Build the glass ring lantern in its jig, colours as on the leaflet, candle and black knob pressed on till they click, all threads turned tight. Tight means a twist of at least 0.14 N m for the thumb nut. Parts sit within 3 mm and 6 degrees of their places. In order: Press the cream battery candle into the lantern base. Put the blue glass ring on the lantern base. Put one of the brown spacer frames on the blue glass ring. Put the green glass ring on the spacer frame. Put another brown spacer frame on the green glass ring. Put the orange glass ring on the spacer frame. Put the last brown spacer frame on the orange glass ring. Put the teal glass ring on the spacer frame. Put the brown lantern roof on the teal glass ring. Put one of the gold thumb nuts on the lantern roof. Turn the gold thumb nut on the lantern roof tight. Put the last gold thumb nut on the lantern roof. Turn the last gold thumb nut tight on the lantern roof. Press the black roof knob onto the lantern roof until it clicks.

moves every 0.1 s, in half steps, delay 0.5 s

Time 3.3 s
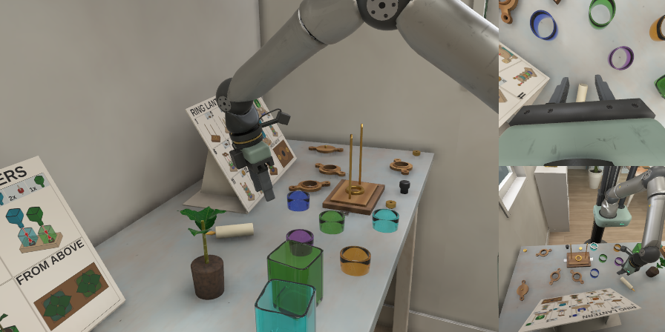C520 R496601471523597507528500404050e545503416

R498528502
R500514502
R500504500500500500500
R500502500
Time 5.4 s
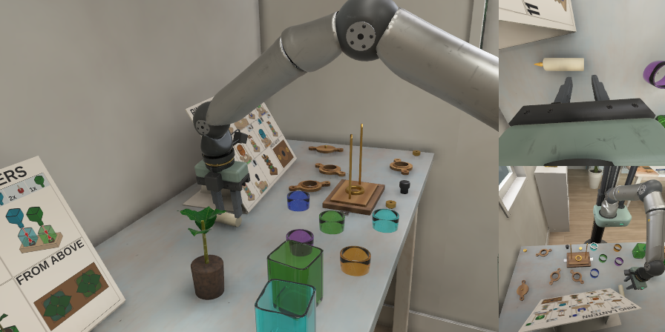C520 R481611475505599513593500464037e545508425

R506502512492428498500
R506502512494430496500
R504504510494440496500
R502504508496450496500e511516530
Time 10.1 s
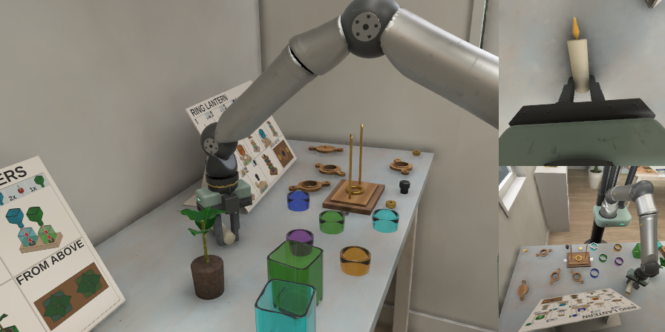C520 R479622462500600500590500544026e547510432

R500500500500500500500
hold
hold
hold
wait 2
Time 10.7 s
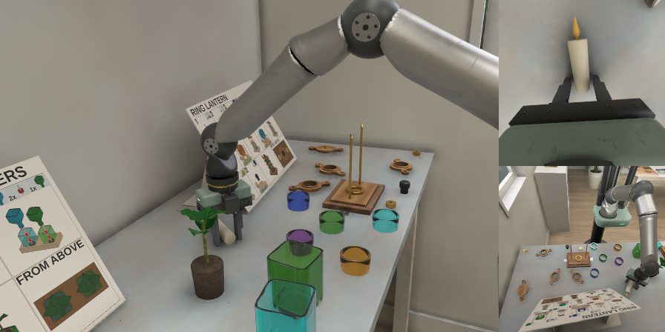C520 R479622462500600500590500543042e547510432

hold
hold
hold
hold
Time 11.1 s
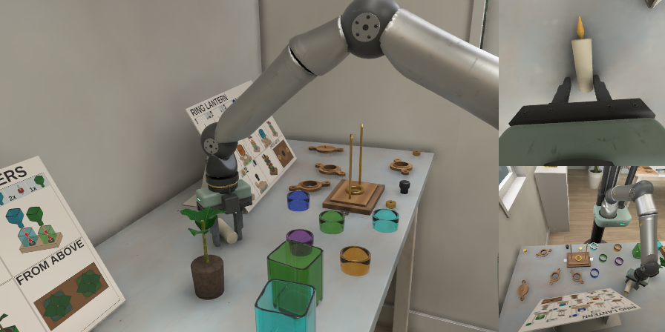C520 R479622462500600500590500543042e547510432

R500484500
R498466502500500500495
R494460514
R487464528
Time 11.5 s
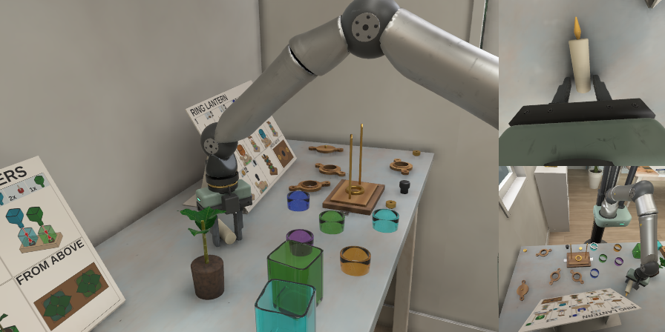C520 R479622462500600500590500543042e547510432

R487476530
R489488522
R494498514
R496500508
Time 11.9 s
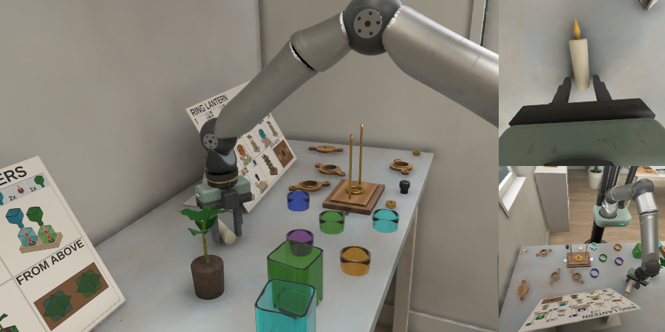C520 R479617462500600500590500543037e548508432

R498498504
hold
hold
hold
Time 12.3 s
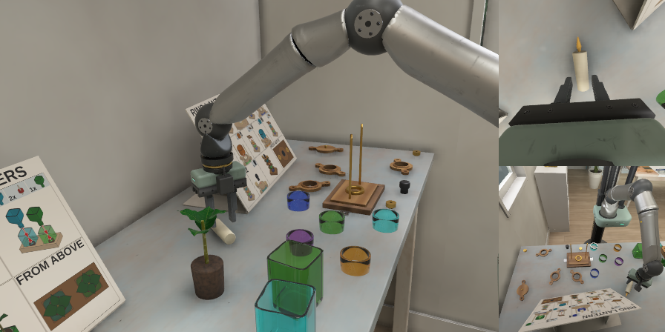C520 R477613468500600500590500543037e548510434

R500516502
R502532502500498500500
R502538502
R500532500
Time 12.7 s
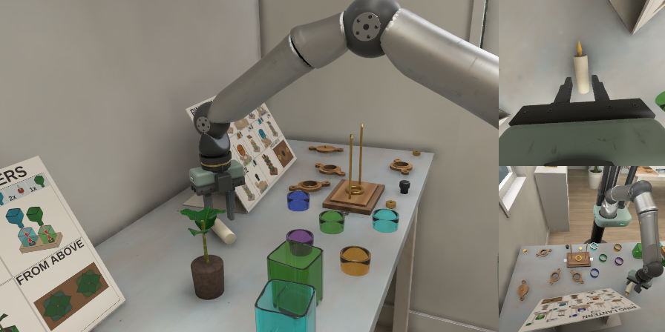C520 R476612469500600500590500543037e548510434

R500522500
R500514500
R500508500
R500506500
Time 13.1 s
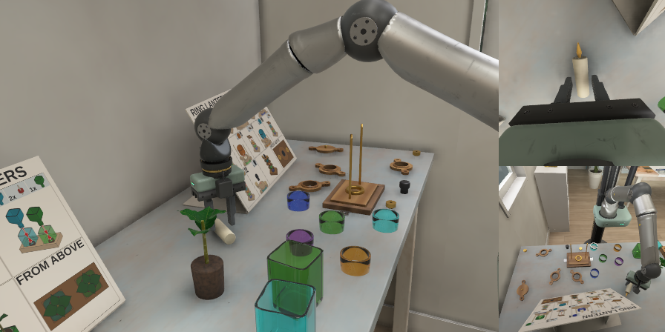C520 R476618469500600500590500544037e546513435

hold
hold
R500498500500500500463
hold
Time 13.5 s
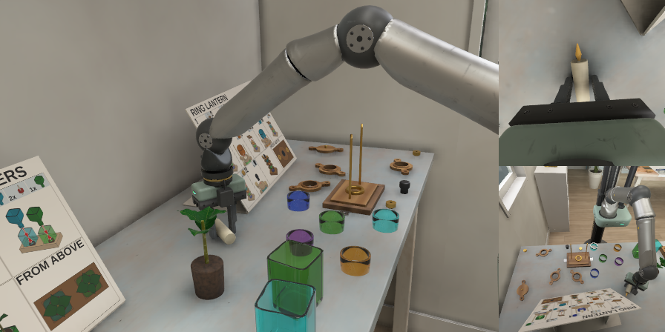C520 R476621469500600500590500544037e545515436

R500500500
hold
hold
hold
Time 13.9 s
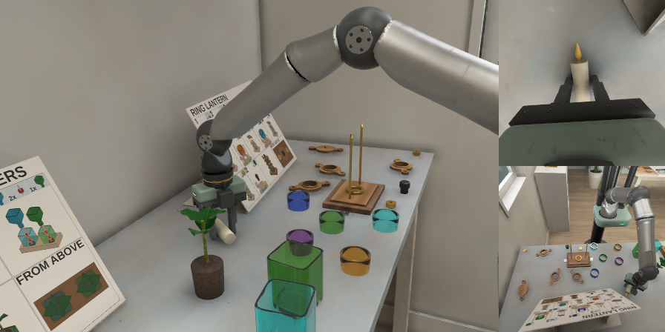C520 R476622469500600500590500544027e545515436

R500482500500502500500
R504466496500504500500
R522462487500514500500
R537466479500526500500
R545472476500530500500
R545480476500532500500
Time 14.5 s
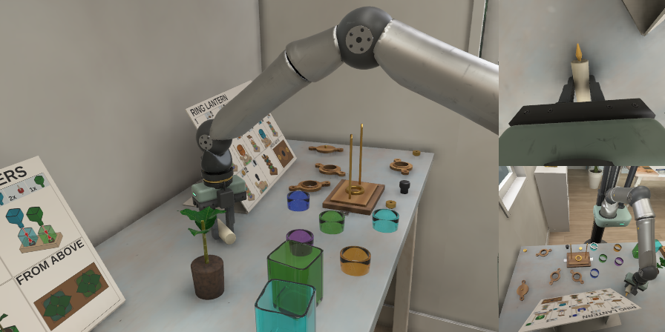C520 R476620469500600500590500544026e546514435

R545488476500532500500
R545494476500532500500
R541510477500532498500
R537528479498532498500
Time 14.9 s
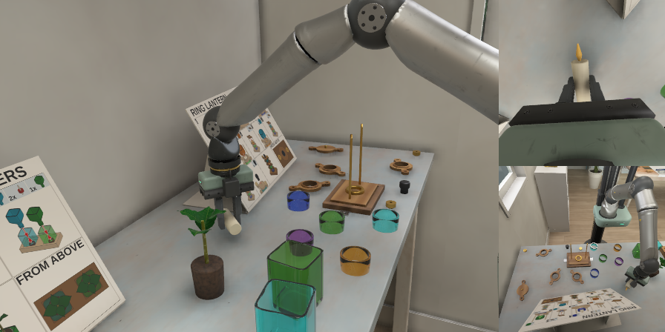C520 R483613465500600500596500528026e551504431

R522542487498522500500
R508542494500512500500
R502532498
R500516500
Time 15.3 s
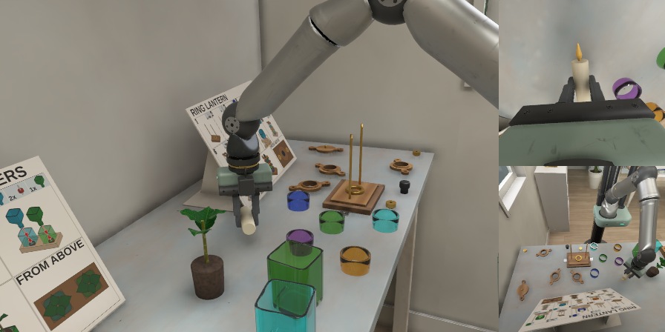C520 R493612460500600501600500504026e554496426

R500508502
hold
R500502500
hold
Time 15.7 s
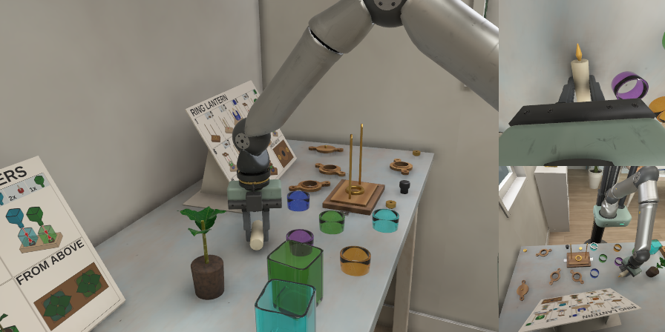C520 R496621458500600500600500492026e552499426

hold
R500500500500500500516
hold
hold
hold
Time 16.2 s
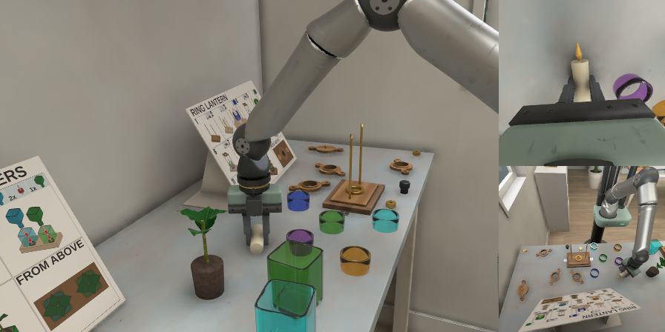C520 R496622458500600500600500493026e552499426

hold
hold
R500484500e510488504
R500468500500494500500
R500468500502468500500
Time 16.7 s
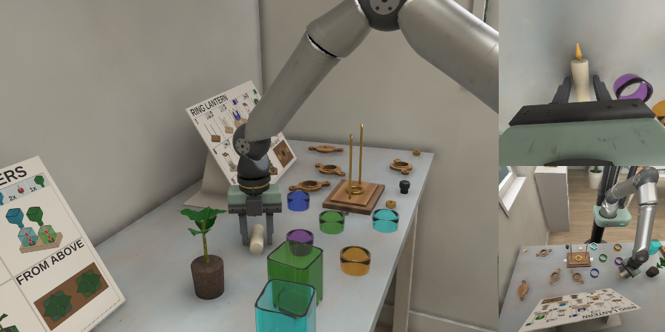C520 R496622458500600500600500492042e552499426

R500480500506442500500
R500486502506430502500
R498488502506428502508
R498488504506426502500
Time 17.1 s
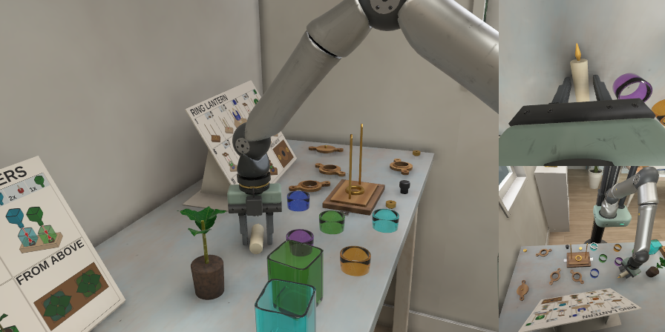C520 R496619458500600500600500493042e553497427

R498488500504426502500
R500490502504426504500
R498490502504426506500
R498490502504424506500
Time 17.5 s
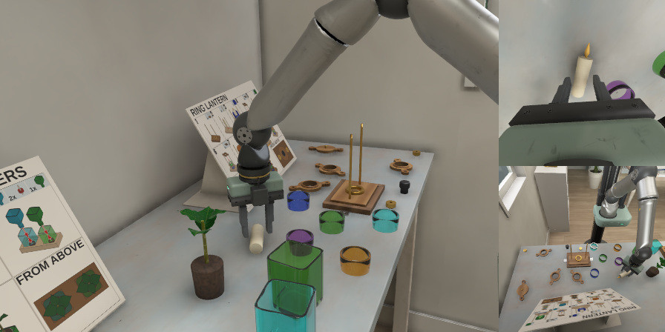C520 R496615458498600503593500536042e557494429

R498490500502424506500
R498490500502424506500
R498490502500424506500
R498492502500424506500
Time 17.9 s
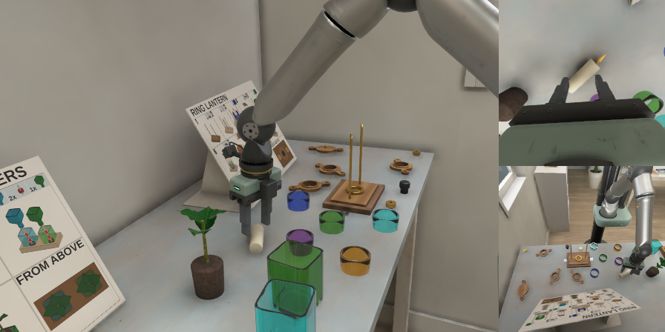C520 R496613459493600505559500581050e562492434

R500492502500424506500
R500494502498424506500
R502498506496424506500
R502502508496424506500e528542561
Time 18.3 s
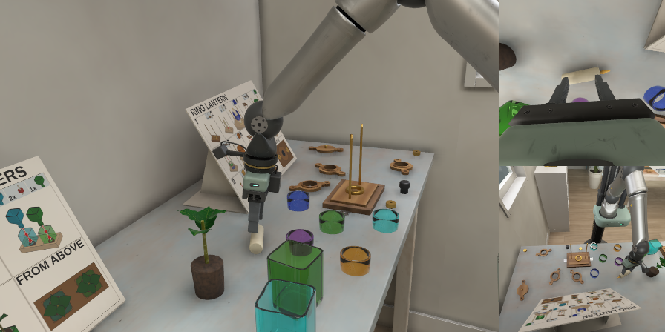C520 R495610459487599501505500600050e569492442

R502502506496424506500
R502506504494424504500
R504510502494426502500
R504512502494432502500
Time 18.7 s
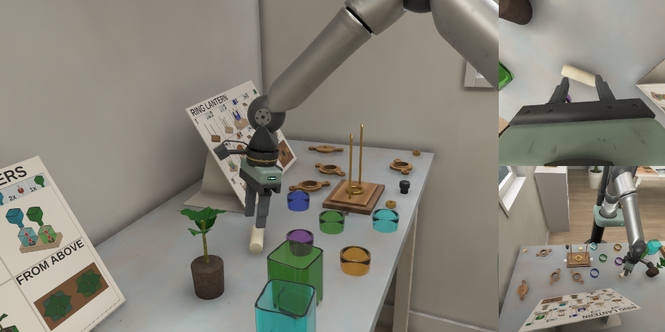C520 R495609460485598491449500586050e575497453

R504512500494440502500
R502508500498462502500
R500504500500484500500
R500500500500496500500
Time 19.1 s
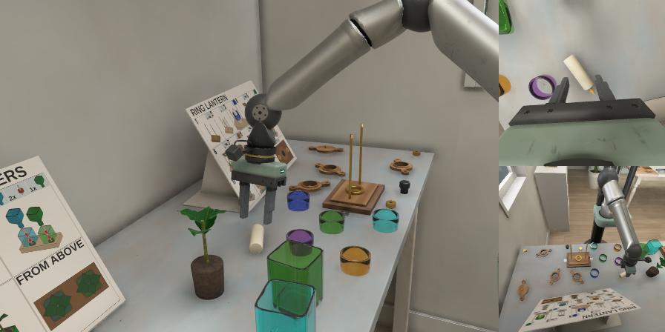C520 R496610461490597479410500544050e578507464

hold
R500500500500500500500
R500500500
R500502500
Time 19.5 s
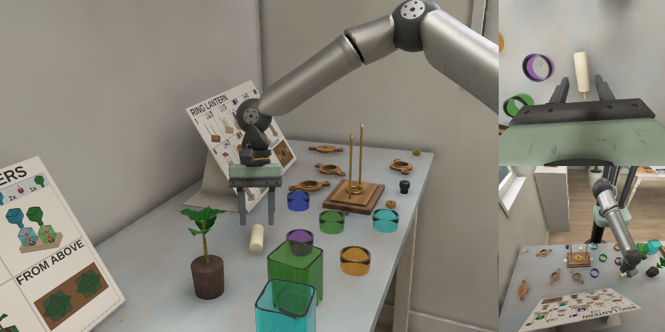C520 R496612461498597475400500509050e577513467

R500516500
R498532498
R498536498
R498532500
R500524502
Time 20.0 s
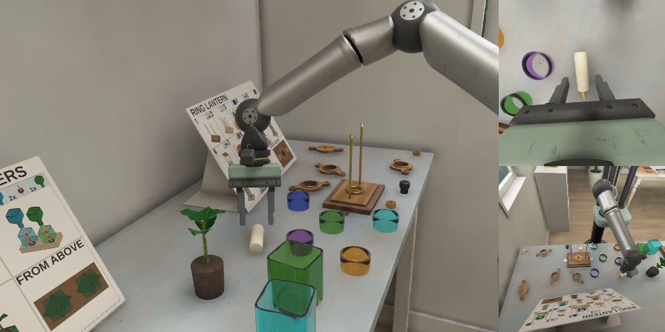C520 R496612461498597474400500507050e577513468

R500516500
R500508500
R500504500
hold
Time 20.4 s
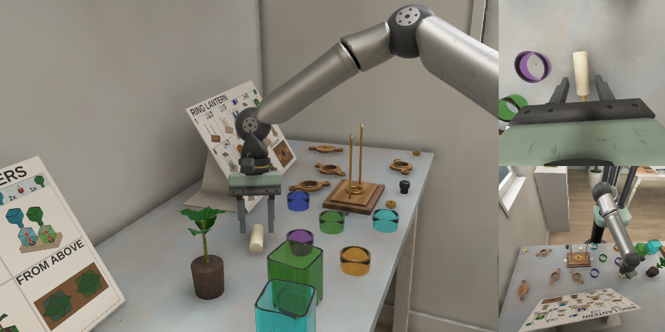C520 R496618461498597474400500507050e575517469

R500500500500500500460
R500500500500500500460
R500500500500500500471
hold
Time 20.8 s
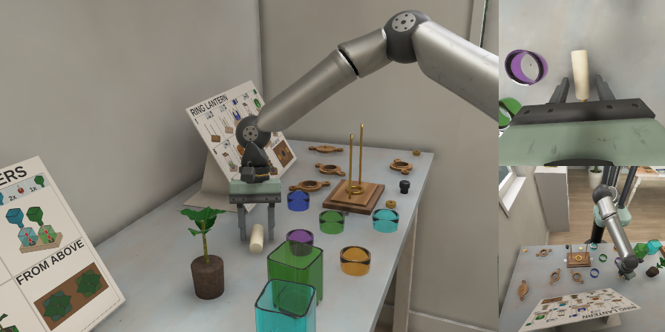C520 R496621461498597474400500507050e575518469

hold
hold
R502482502
R508462506504500500500
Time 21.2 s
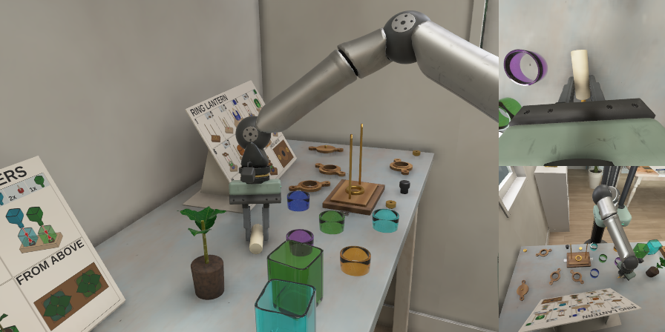C520 R496621461498597474400500507026e575518469

R525446519514504498500
R543436533524506497500
R554428546532508495500
R562424552538510495500
R566422554542512493500e538410433
R568422556546514490500e531418427
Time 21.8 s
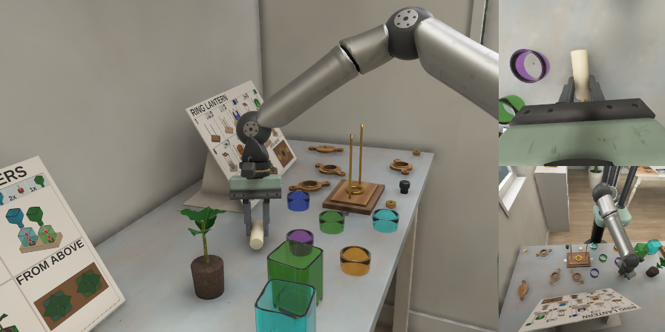C520 R497616462498597477400500508026e578511467

R568422556548514488500e523428419
R570420556550512488500e519438419
R572418557553514486500e517450425
R572418559553514484500
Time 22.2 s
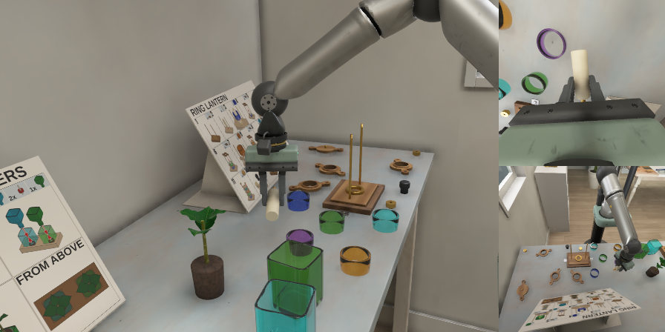C520 R510600472500600503401499515026e587491454

R572420559553514482500
R576420557553514482500
R578426559551514482500
R582436559547514480500
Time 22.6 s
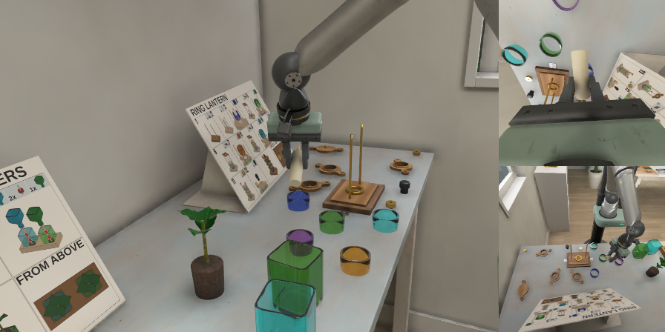C520 R523585483508594534403500524026e591480441

R586462561543514479500
R582490557541512481500
R563538544537510481500e464534555
R537580527533510483500e437560580
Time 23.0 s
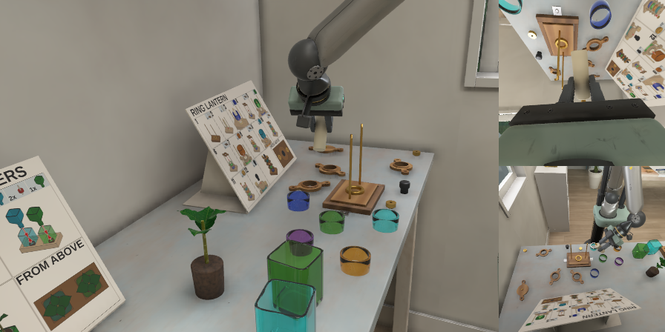C520 R542565498525569568406500535026e594472427

R516604513520506489500e429570578
R504608502508502494500e438570566
R502608498e446570558
R500606500500500500500e450572552
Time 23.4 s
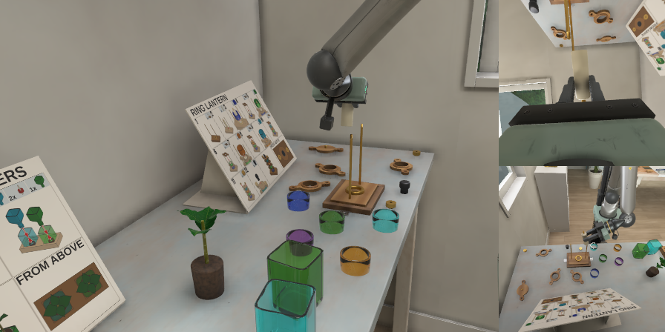C520 R560559510540540582410500544026e591475431

R500584500e463558539
R500556500e477540525
R500530498
R500512498
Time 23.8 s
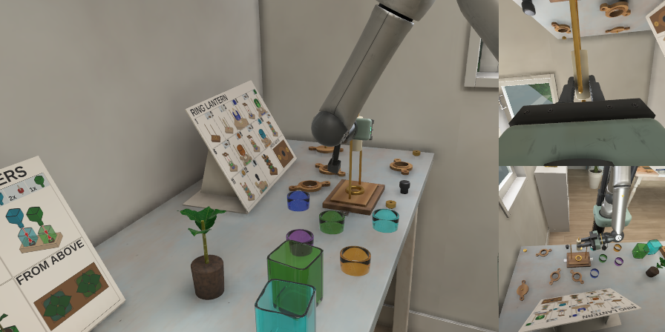C520 R563581513546526585412500547026e577490447

R500504500
hold
hold
hold
